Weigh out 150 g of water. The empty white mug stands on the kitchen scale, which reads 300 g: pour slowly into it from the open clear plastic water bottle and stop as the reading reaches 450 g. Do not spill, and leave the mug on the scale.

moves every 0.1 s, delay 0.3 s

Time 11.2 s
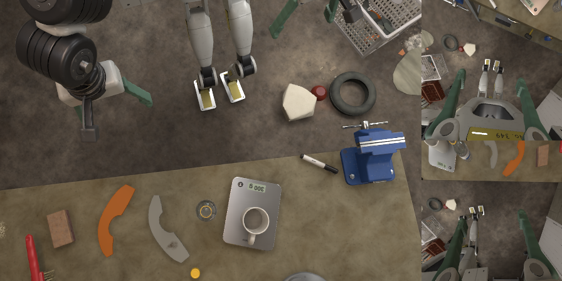C579 R450660297500600500405500470124e405580356 L554665352500600500405500470124e622585381

hold
R501503498499499498500
R502508496496498495500
R503513493493497491500
R504517490492496487500
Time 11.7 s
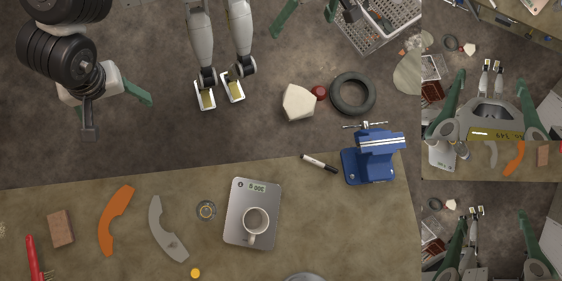C579 R450660297500600500405500470124e405580356 L554665352500600500405500470124e622585381

R506520489490496486500
R508522488489496485500
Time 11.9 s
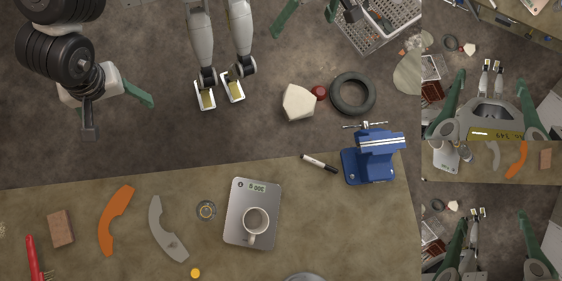C579 R451662296505600496405503468124e401582356 L555665352500600500405500470124e622585381

R509523487489496485500
R509524486488496485500
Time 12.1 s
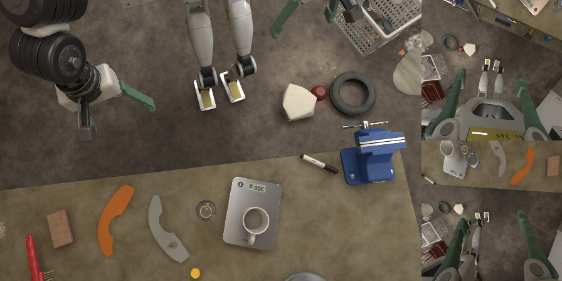C579 R452666294515598490407511465124e392589356 L554665352500600500405500470124e622585381

R510525486488496485500
R510526485488497485500
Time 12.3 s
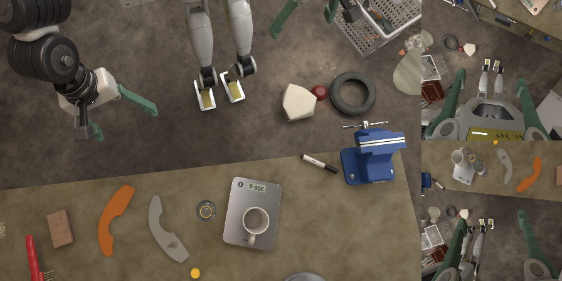C579 R454671291526595483410518461124e382598357 L554665352500600500405500470124e622585381

R511527484487497486500
R513529483486498487500
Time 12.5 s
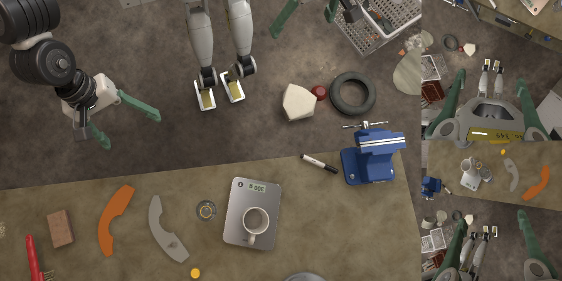C579 R456676288537589475413524456124e373610357 L555665352500600500405500470124e622585381

R515530483486499488500
R515530483487499490500
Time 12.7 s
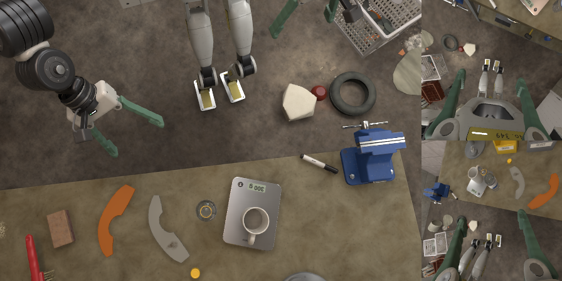C579 R458682284547582469417529452124e366624356 L554665352500600500405500470124e622585381

R515530482487499491500e500576501
R518535480486500492500e506574502
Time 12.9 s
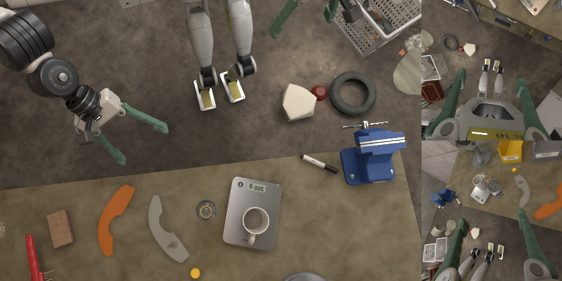C579 R461688281555574461421532447124e362640356 L554665352500600500405500470124e622585381

R522539478485501494500e510566503
R523539477486502498500e514555499
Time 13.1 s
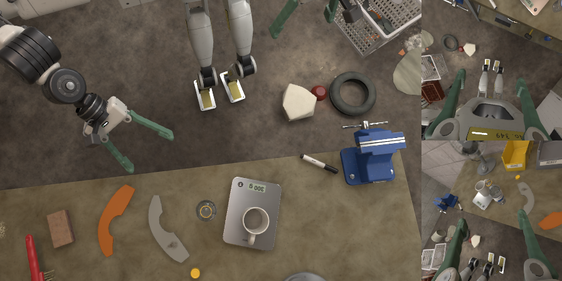C579 R464695277561566455424532444124e360656356 L554665352500600500405500470124e622585381

R522537478487503501500e519552496
R521533480489503504500e522549493
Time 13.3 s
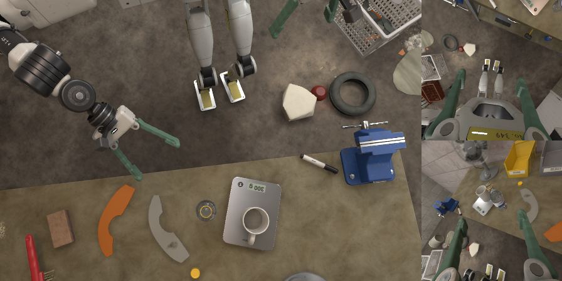C579 R468703272564557449426530440124e361672356 L554665352500600500405500470124e622585381

R519531482491502506500
R518527484492502508500
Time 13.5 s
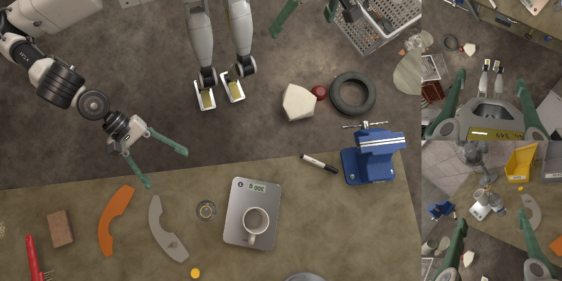C579 R473711267564551442425525438124e364684356 L554665352500600500405500470124e622585381

R517524486494502509500
R515519489495501508500
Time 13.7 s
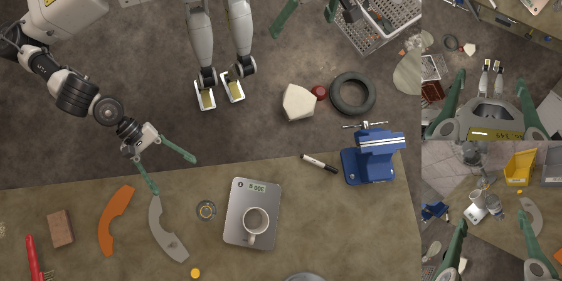C579 R478718263561548437423517438124e369695354 L554665352500600500405500470124e622585381

R511515491496501507500
R505509495
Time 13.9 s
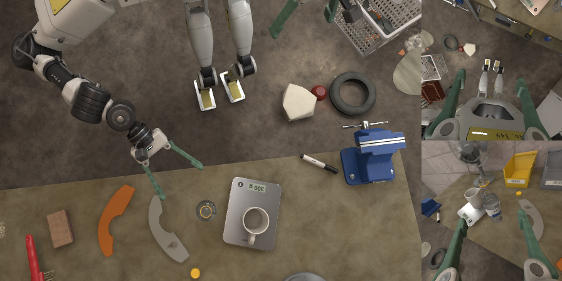C579 R482724260557549434422509439124e375703352 L554665352500600500405500470124e622585381

hold
R499500500
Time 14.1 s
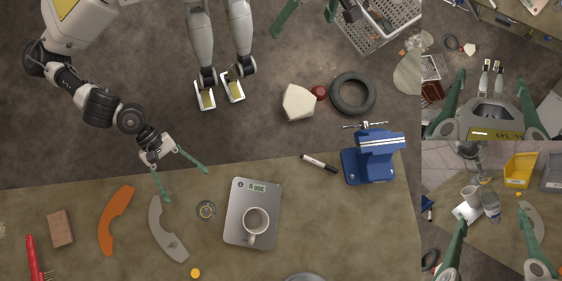C579 R485728257554550432421502439124e380709350 L555665352500600500405500470124e622585381

hold
hold
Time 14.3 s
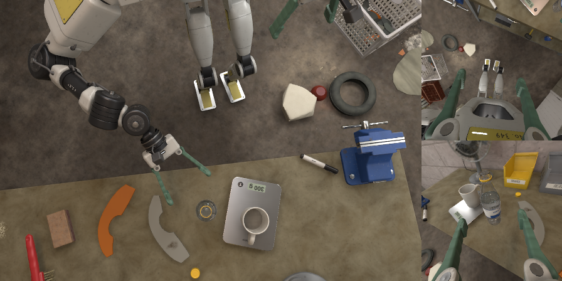C579 R486729257553550431421500439124e382711349 L555665352500600500405500470124e622585381

R501501499500500500478
R506506492
R512512484
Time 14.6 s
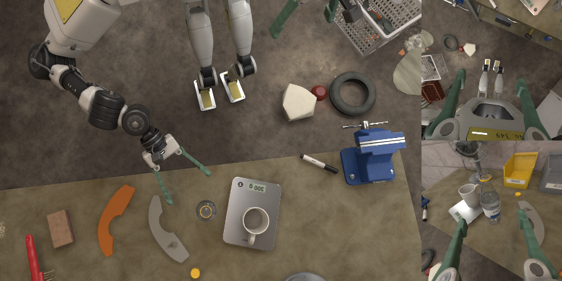C579 R486729257553550431421500439124e382711349 L554665352500600500405500470124e622585381

R516515479
R516515478
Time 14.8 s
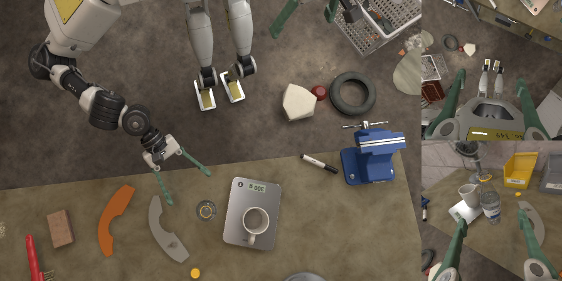C579 R486730256553550431421500439124e382712348 L554665352500600500405500470124e622585381

R516515480
R514513482
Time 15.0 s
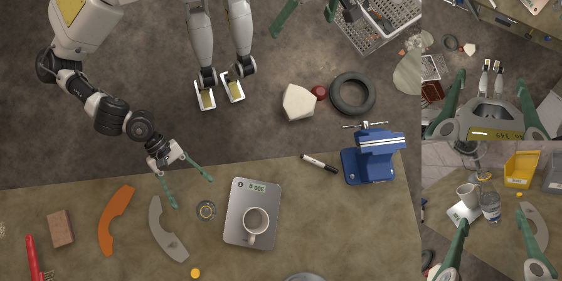C579 R489733252553550431421500439109e386714347 L554665352500600500405500470124e622585381

R512512484
R511510486
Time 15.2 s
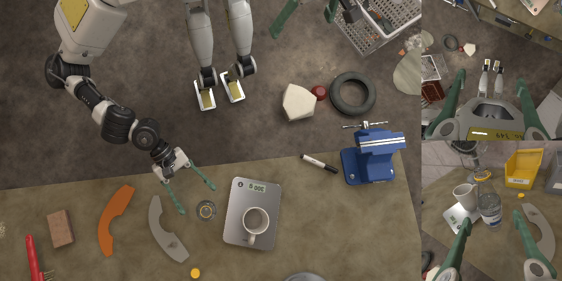C579 R493736247553550431421500439102e391718345 L554665352500600500405500470124e622585381

R509509488
R507507490
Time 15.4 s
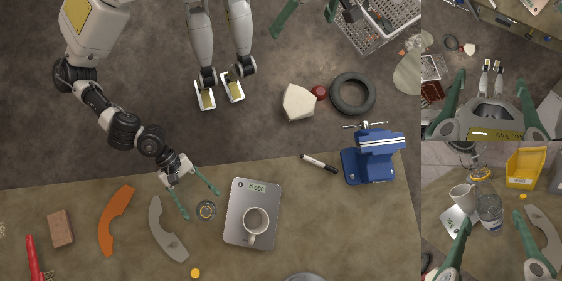C579 R496739243553550431421500439102e395721343 L554665352500600500405500470124e622585381

R504504495
hold
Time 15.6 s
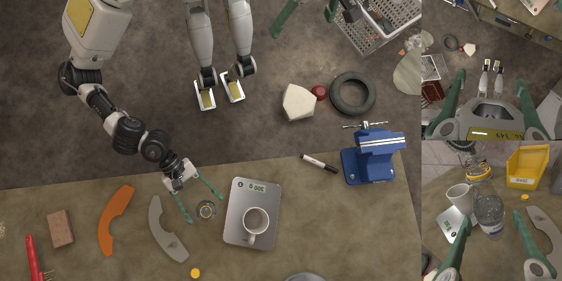C579 R498741240553550431421500439102e399722341 L554665352500600500405500470124e622585381

R500500500
hold
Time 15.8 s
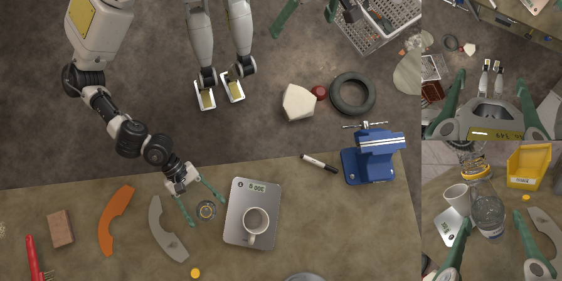C579 R499743238553550431421500439102e401723340 L554665352500600500405500470124e622585381

R500500500500500500460
R500500500500500500460
R500500500500500500460
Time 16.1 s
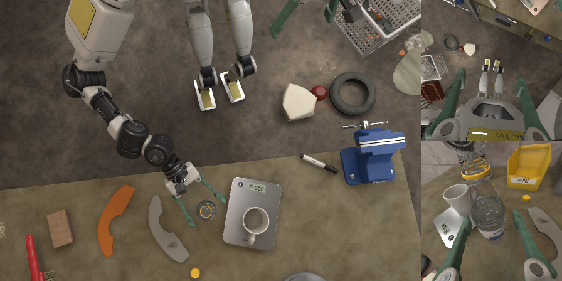C579 R499743238553550431421500439102e402724340 L554665352500600500405500470124e622585381

hold
R500500500500500500462
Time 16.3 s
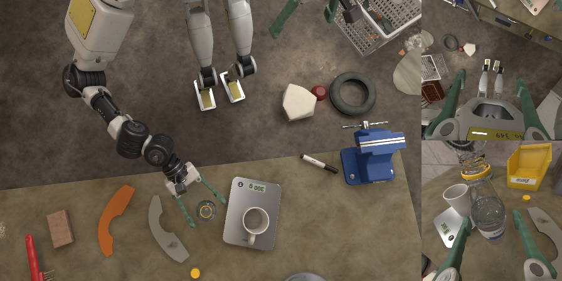C579 R500743238553550431421500439102e402724340 L554665352500600500405500470124e622585381

hold
hold
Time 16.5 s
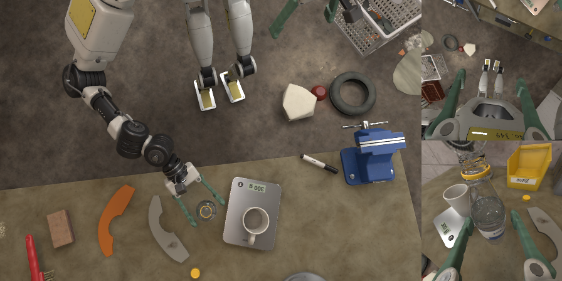C579 R499743238553550431421500439086e402724340 L554665352500600500405500470124e622585381

hold
hold
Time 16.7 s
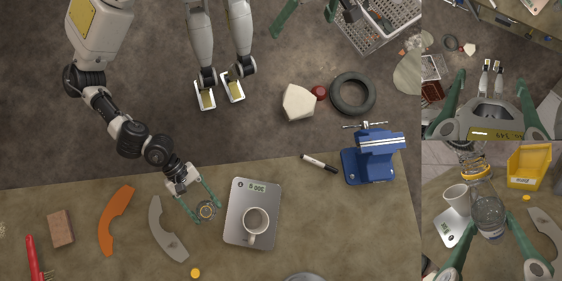C579 R500743238553550431421500439061e402724340 L554665352500600500405500470124e622585381

hold
hold
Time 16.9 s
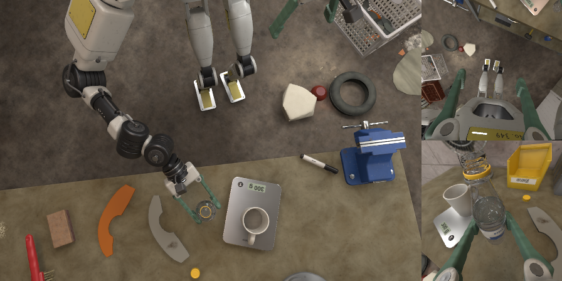C579 R500743238553550431421500439058e402724340 L554665352500600500405500470124e622585381

R500500500500500500496
hold
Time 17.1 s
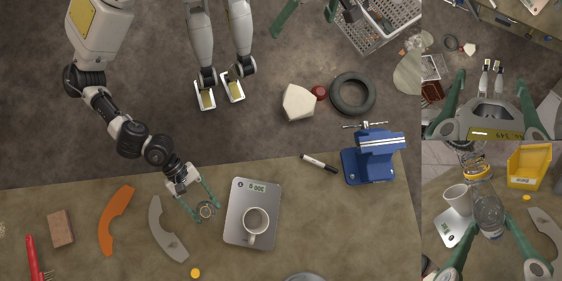C579 R500743238553550431421500439056e402724340 L554665352500600500405500470124e622585381

hold
hold
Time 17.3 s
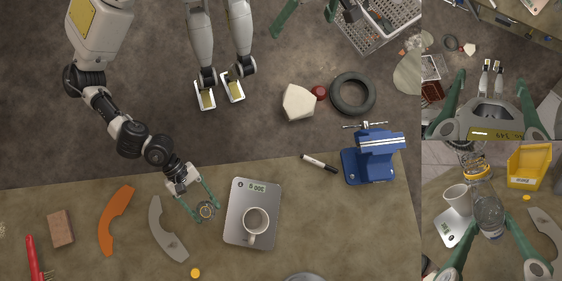C579 R500743238553550431421500439056e402724340 L554665352500600500405500470124e622585381

hold
hold
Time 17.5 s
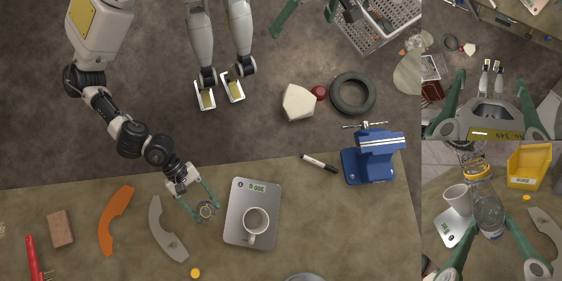C579 R500743238553550431421500439055e402724340 L554665352500600500405500470124e622585381

R500490500
R500479499500500501500
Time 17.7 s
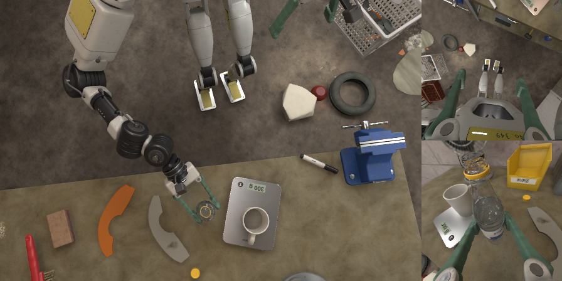C579 R500743238553550431421500439054e402724340 L554665352500600500405500470124e622585381

R501469495497501503500
R502469493495500507500
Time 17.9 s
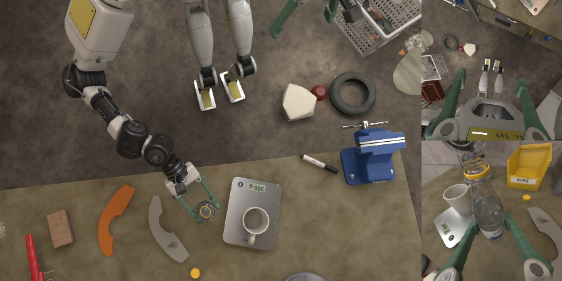C579 R500743239553550431421500439054e402724340 L554665352500600500405500470124e622585381

R503481489492500510500
R504494484490500513500
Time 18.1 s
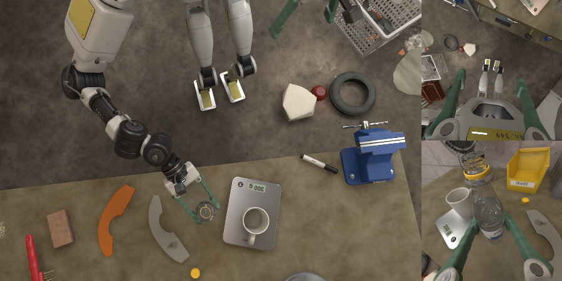C579 R499737238552550431420499439054e402722338 L554665352500600500405500470124e622585381

R505502483489500514500
R504501482489500514500
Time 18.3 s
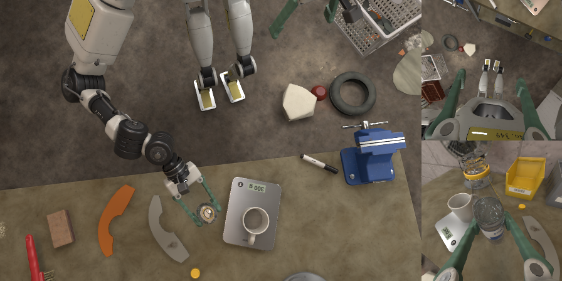C579 R500731236549550428421491440054e403720334 L554665352500600500405500470124e622585381

R504502483489500514500
R504501484489500514500
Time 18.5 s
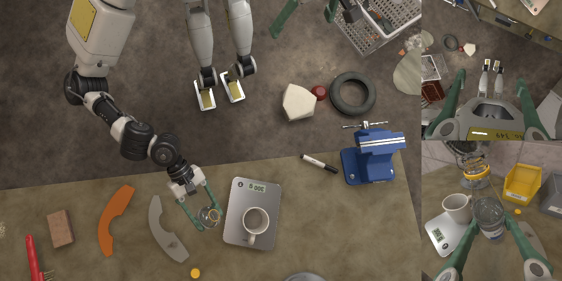C579 R501731232543549425422478441054e406719332 L554665352500600500405500470124e622585381

R505501484489500514500
R504502483489500514500
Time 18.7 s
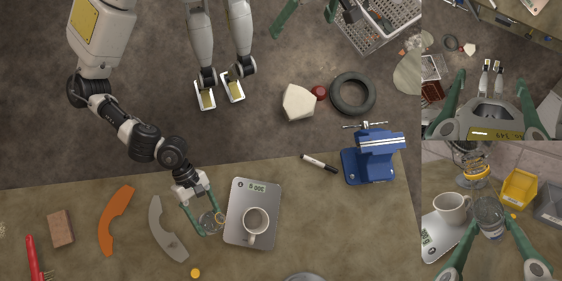C579 R502732228538548421425465443054e408720331 L554665352500600500405500470124e622585381

R504502484489501514500
R504502485489501513500
